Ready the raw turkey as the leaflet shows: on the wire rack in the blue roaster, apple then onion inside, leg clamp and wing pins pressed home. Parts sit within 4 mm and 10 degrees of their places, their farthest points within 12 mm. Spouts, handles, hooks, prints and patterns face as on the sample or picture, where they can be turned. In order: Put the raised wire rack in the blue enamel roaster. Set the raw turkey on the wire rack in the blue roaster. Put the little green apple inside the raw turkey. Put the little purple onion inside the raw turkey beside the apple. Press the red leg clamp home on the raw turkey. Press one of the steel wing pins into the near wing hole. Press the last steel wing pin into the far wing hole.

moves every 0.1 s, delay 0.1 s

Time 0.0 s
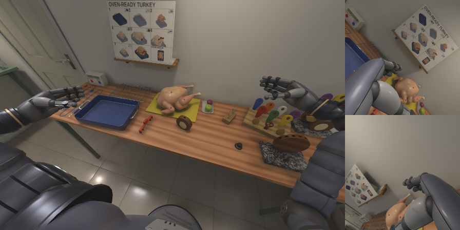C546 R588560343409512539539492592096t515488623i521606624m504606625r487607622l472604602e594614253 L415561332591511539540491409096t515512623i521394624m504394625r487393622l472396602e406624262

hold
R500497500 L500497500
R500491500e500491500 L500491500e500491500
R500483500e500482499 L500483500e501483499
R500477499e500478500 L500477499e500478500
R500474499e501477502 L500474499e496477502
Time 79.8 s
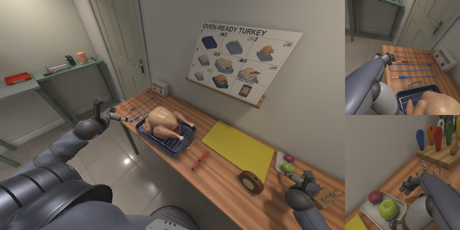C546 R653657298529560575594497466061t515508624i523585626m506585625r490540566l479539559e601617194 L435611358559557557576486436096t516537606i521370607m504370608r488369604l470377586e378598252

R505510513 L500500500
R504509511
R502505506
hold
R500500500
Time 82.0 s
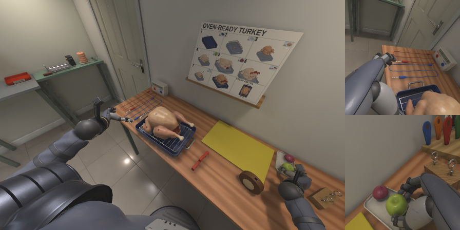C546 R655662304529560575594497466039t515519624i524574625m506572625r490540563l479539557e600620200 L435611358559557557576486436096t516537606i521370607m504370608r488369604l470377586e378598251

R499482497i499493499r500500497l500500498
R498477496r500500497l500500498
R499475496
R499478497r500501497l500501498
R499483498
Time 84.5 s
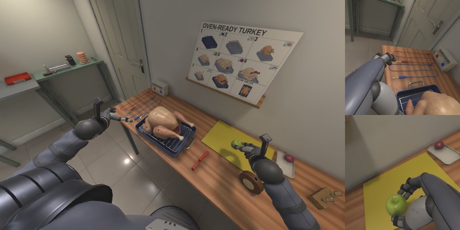C546 R578632325463562569593529524039t515519624i524574625m506572625r490543556l478541551e598622216 L435611358559557557576486436096t516537606i521370607m504370608r488369604l470377586e378598251

R451497516501489506500e483508524
R451498517501490506500e482508524
R451500517501490506500e480507525
R451501518500490505500e479506524
R451502519500490505500e479504525
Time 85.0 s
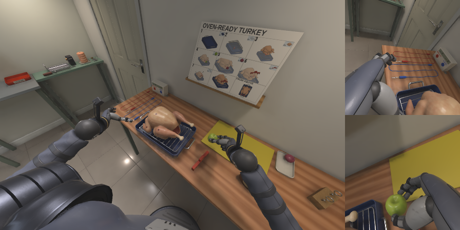C546 R550631335443556560582539542039t515519624i524574625m506572625r490543556l478541551e588627230 L435611358559557557576486436096t516537606i521370607m504370608r488369604l470377586e378597251

R451504519501490505500e478503524
R454509520501492504500e476503523
R458512521500494503500e482499525
R467514519e490495523
R478514515e491497515
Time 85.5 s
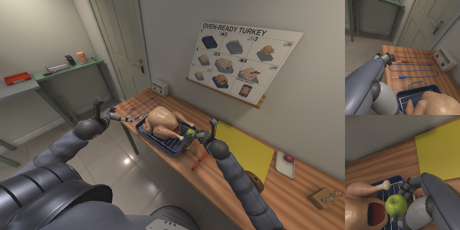C546 R524636346431552551572544554039t515519624i524574625m506572625r490543556l478541551e578627243 L435611358559557557576486436096t516537606i521370607m504370608r488369604l470377586e378597251

R490509507
hold
hold
hold
hold
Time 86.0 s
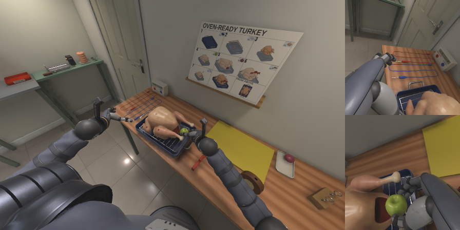C546 R520639349431551551572544554039t515519624i524574625m506572625r490543556l478541551e576627245 L435611358559557557576486436096t516537606i521370607m504370608r488369604l470377586e378598252

R501500501
hold
R501499500
hold
hold
hold
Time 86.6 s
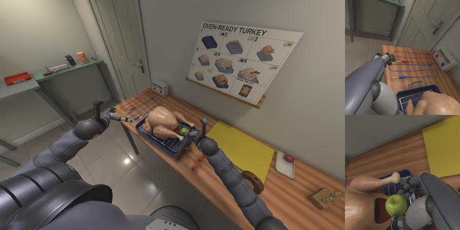C546 R520639349431551551572544554039t515519624i524574625m506572625r490543556l478541551e576627245 L435611358559557557576486436096t516537606i521370607m504370608r488369604l470377586e378598251

R494506504
R489511509
R486513511500499500500
R486512510
R488509508
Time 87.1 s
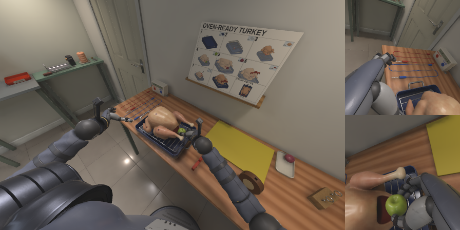C546 R515644353430552550572544554039t515519624i524574625m506572625r490543556l478541551e571627248 L435611358559557557576486436096t516537606i521370607m504370608r488369604l470377586e378597251

R491506506
R491503506
R492502505
R495502503
R498502501
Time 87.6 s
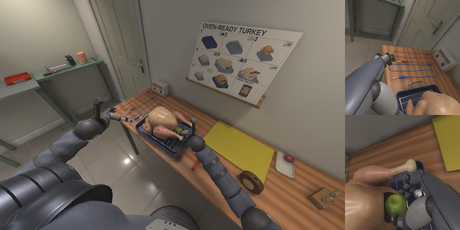C546 R510646356431551550572544554038t516519624i524574625m506572625r490543556l478541551e566626250 L435611358559557557576486436096t516537606i521370607m504370608r488369604l470377586e378598251

hold
hold
Rt501509499i499494499m500497499
Rt500503500i500498500m500499500
R501501500t500499500i500501500m500501500
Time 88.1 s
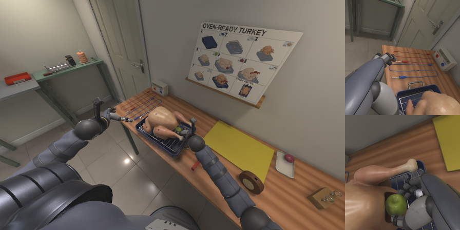C546 R510646356431551550572544554039t516518625i524574625m506571625r490543556l478541551e566626250 L435611358559557557576486436096t516537606i521370607m504370608r488369604l470377586e378598252

Rt500498500i500502500m500503500
Rt500497500i500504500m500504500
R500501500t500497500i500504500m500505500
Rt500497500m500503500
hold
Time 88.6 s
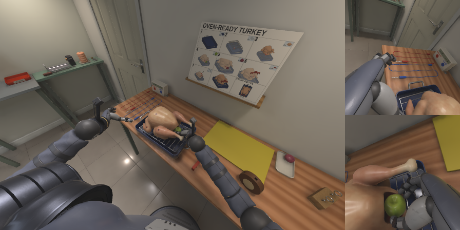C546 R510646356431552550572544554048t516514625i524578625m506577625r490543556l478541551e566626250 L435611358559557557576486436096t516537606i521370607m504370608r488369604l470377586e378597251

Rt499500500m500502500r500499502l500499501
Rm500502500r500498504l500499503
R501500499t499501500r500497505l500499503
Rr500499506l501499506
Rl500500504
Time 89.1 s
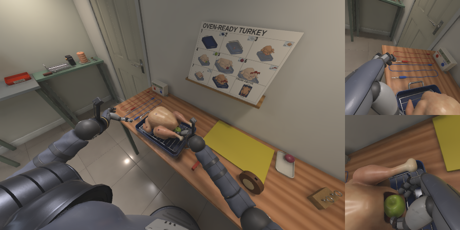C546 R510646356431552550572544554049t515514625i524579625m506579625r490540561l478540555e566627250 L435611358559557557576486436096t516537606i521370607m504370608r488369604l470377586e378598251

Rr500500502l500500503
Rr500500502l500500502
Rt500505500i499496500m500496500r500499503l501499502
R502498498497500496500i499495500m500495500l501499502e504496506
R504496496494499493500t500505500i500495500m500495500
R505495496493499491500t500505500i500495500m500495500
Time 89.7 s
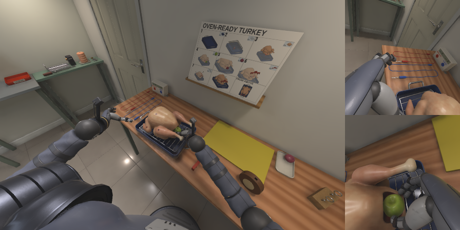C546 R511646355433556548573543553042t516518625i523575625m506575625r490540566l479539559e567625252 L435611358559557557576486436096t516537606i521370607m504370608r488369604l470377586e378598251

R505497496493499490500t499505500i500495500m500495500
R504497496494499492500i500495500m500495500
R503498497496499495500t500505500i500495500m500495500
R502498498497500496500t500505500i500495500m500495500
R501498498497500496500t500505500i500495500m500495500
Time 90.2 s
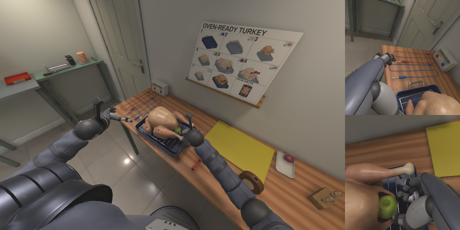C546 R514645353441569541578538550028t515524625i524568625m506568625r490540566l479539560e567623257 L435611358559557557576486436096t516537606i521370607m504370608r488369604l470377586e378598251

R501499498497499496500t500506500i500495500m500495500
R502499499497499497500t500506500i500495500m500495500
R502499500499500498500t500505500i500495500m500495500
Rt500506500i500495500m500495500
Rt500506500i500495500m500495500
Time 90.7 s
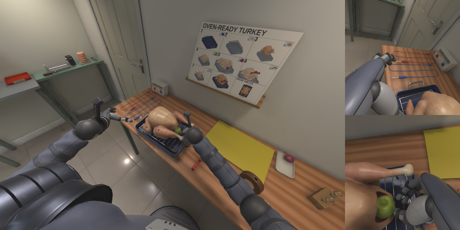C546 R515645352444574538580535549012t515532625i524560626m506560625r490540566l479539560e567622258 L435611358559557557576486436096t516537606i521370607m504370608r488369604l470377586e378598251

R500500499t500503499i500498499m500499499
R499500500t500503500i500498500m500498500
R496502503500497499500
R492503505502494498500
R490504507503492498500
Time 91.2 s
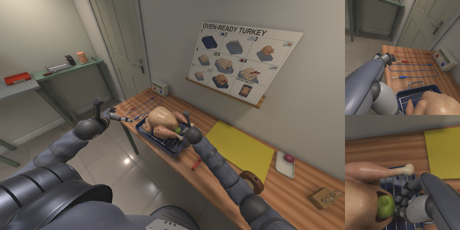C546 R513645353444575536579534551003t515537625i524556626m506556625r490540566l479539560e566621259 L435611358559557557576486436096t516537606i521370607m504370608r488369604l470377586e378598251

R489505507502492498500
R490504506502493498500
R492502505502495499500
R496501502501497500500
hold
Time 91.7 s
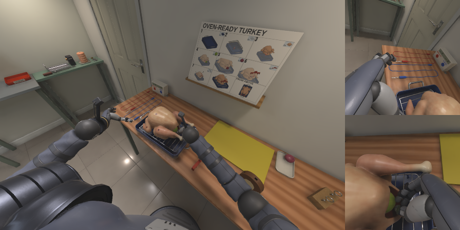C546 R508647356442575532573529562003t515538625i524556626m506556625r490540566l479539560e565620261 L435611358559557557576486436096t516537606i521370607m504370608r488369604l470377586e378598251

hold
R500500500
R501499500500501500500t500497500i500503500m500503500e503499501
R507497496499505501500t500488500i500511500m500512500e505501498
R514494491498509503500t500480500i499515500m500518500
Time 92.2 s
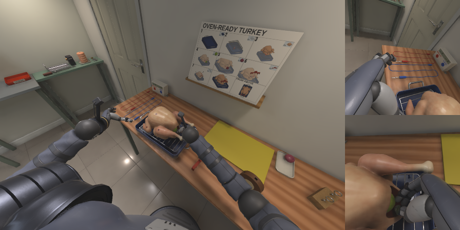C546 R509647356443575533574530560009t515535625i524559626m506559625r490540566l479539560e567620261 L435611358559557557576486436096t516537606i521370607m504370608r488369604l470377586e378597251

R520490487499510507500t500475499i499519500m500521500
R523486485502509509500t500480500i500520500m500519500
R525484484506506512500m500513500
R527482485509504513500t500495500e526509468
R533483484508504511500e529505468
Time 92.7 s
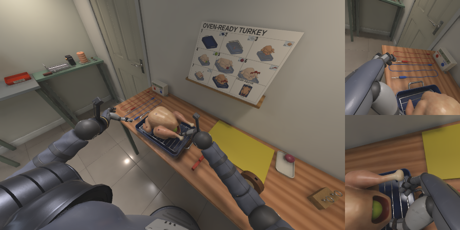C546 R522638348435560547575541552061t515509625i524584626m506585626r490540566l479539560e576625248 L435610358559557557576486436096t516537606i521370607m504370608r488369604l470377586e378597251

R541484482506506507500i500501500e529503469
R546488481503507501500e527500472
R549491481500508497500e526496477
R550493481498508495500e526494479
R550495481498507495500e525492478
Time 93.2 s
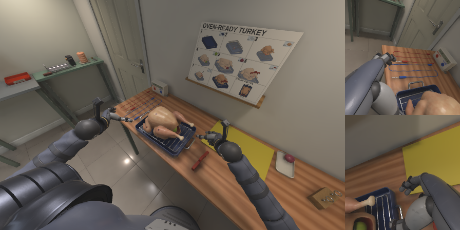C546 R548632338442557558581540543062t515508625i524585626m506585625r490540566l479539560e591624233 L435610358559557557576486436096t516537606i521370607m504370608r488369604l470377586e378597251

R549496482498507495500e525490477
R549496481498507495500e525489477
R549497481498507495500e524488476
R550497481498507494500e523486475
R550499481498507494500e522484474
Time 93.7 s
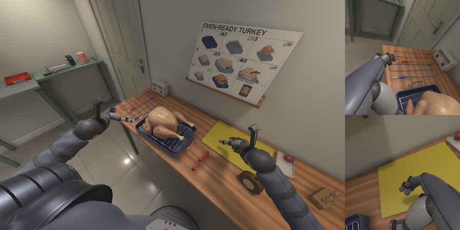C546 R576630327456565562590532530062t515508625i524585626m506585625r490540566l479539560e604618220 L435611358559557557576486436096t516537606i521370607m504370608r488369604l470377586e378597251

R550500481498507495500e521483474
R550500482498507495500e520482475
R550501482498507494500e518481476
R550502483498507494500e516480476
R550503483498507494500e514480477
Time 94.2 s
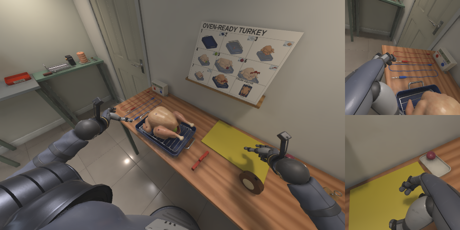C546 R604631317471571565596523517062t515508625i524585626m506585625r490540566l479539560e615607206 L435611358559557557576486436096t516537606i521370607m504370608r488369604l470377586e378597251

R550503483498507493500e512481479
R550504484498507493500e510482482
R550506485498508493500e508485485
R550508485498508493500e506487488
R549509487498508492500e504491492
